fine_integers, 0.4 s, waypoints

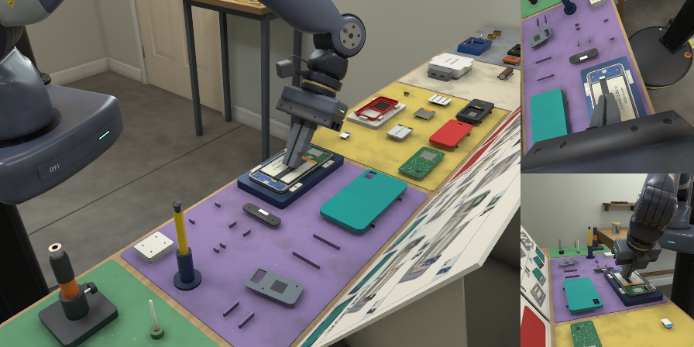R 506 175 40, -17 -51 -84, -95 32 -1, 3. Base. Camera 713 -456 449, -33 77 -55, 92 38 -1
50635,17451,3980,15345,-21530,4577,299,0,0,0

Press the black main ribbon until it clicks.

50635,17396,4233,15383,-21467,4629,659,-3,-17,0
